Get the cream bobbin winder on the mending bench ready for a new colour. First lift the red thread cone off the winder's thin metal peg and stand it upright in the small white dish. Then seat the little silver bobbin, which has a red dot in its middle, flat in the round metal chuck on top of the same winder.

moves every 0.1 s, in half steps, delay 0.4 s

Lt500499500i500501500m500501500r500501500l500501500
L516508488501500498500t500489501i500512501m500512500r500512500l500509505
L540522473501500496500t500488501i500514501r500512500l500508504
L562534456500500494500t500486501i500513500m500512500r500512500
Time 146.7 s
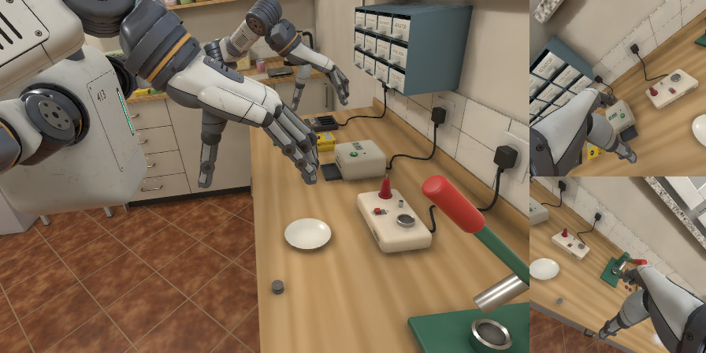C530 R490546330499600500600501506096t515488623i521606624m504606625r487607622l472604602e413519292 L523561431499600500400499494096t515512623i521394624m504394625r487393622l472396602e463536484

L576540446500500492500t500487500i500512500m500512500r500512500l501511503
L579542443501500490500t500488500i500512500m500512500r500512500l500513502
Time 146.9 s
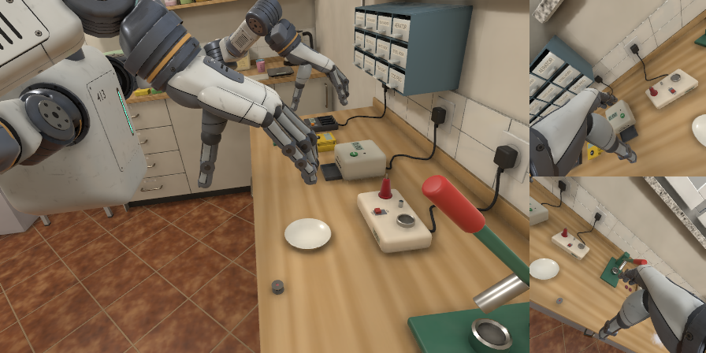C530 R490545330499600500600501506096t515488623i521606624m504606625r487607622l472604602e413519292 L524561430500600500400500494096t515509624i521399625m504397625r487397622l472398604e463536483

L579544443500500487500t500488500i500511500m500512500r500512500l500512501
L578550445500500487500t500496500i500505500m500505500r500505500
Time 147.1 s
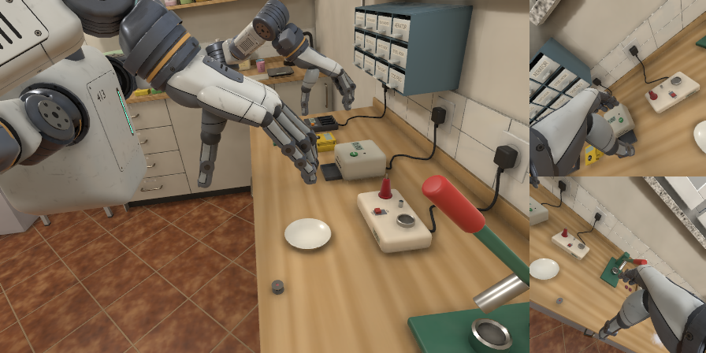C530 R490545330499600500600501506096t515488623i521606624m504606625r487607622l472604602e413519292 L528564427501600500400501494080t515501624i521407625m504405625r487404622l472404607e464537480

L573560447500500487500t500497500i500504500m500505500r500505500l500501499
L557564459500498487500t500497500i500502500m500504500r500504500l500500499
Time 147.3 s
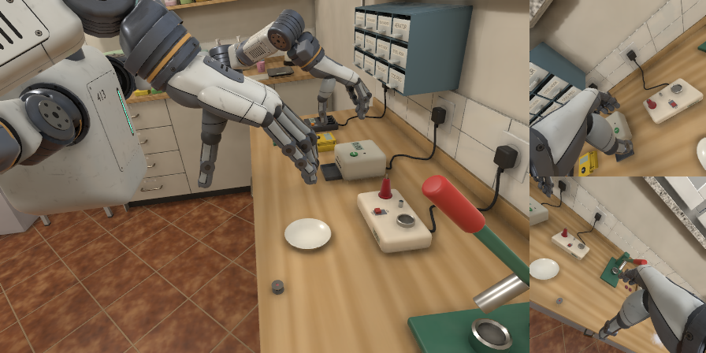C530 R490546330499600500600501506096t515488623i521606624m504606625r487607622l472604602e413519292 L537568421504600501400504495065t515493624i521415625m504412625r488412622l473412609e467538473

L537566474t500501500i500501500m500501500r500503500
L519550487500500494500t500494499i500504499m500502499
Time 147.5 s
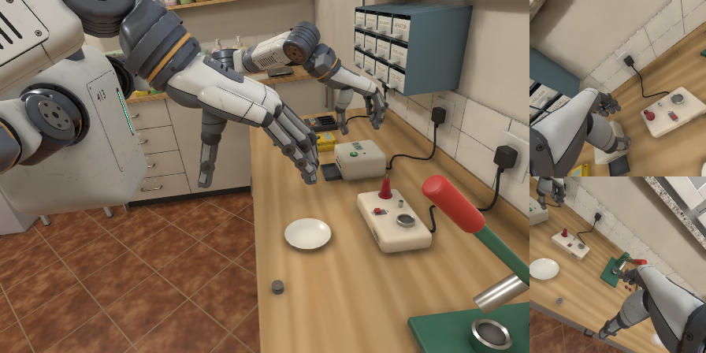C530 R490546330499600500600501506096t515488623i521606624m504606625r487607622l472604602e413519292 L545573415508600500400508495051t515486625i521421625m504419625r488419622l473420610e470540465

L508524496t500499500i500501500m500501500
Lt500493500i500503500m500502500
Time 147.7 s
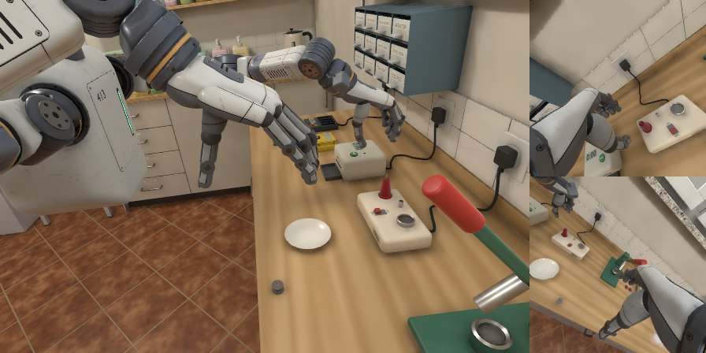C530 R490546330499600500600501506096t515488623i521606624m504606625r487607622l472604602e413519292 L553580410512599501401512494049t515486624i521423625m504421625r488421622l473421609e471541455

Lt500501500i500498500m500500501
Lt500499500i500501500m500501500r500501500l500503501
